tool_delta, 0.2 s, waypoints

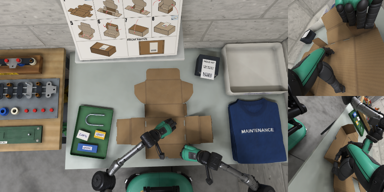R 239 1163 -72, 16 97 20, -99 16 3, 0, tips 18 36 106, 20 51 107, 6 45 68, -10 41 59, -21 41 53. L 116 1202 35, 0 100 1, -86 1 -52, 96, tips 11 20 118, 19 -113 119, 3 -117 117, -12 -117 116, -28 -114 95. Base. Camera 1211, 0 98 20, 100 0 0

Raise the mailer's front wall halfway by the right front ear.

R466499496500500500501t501510495i501492495m500500496r499501497l500501498 L502501517497501501500t504494502i503501501m501501501r500500500l500500500 B500501500
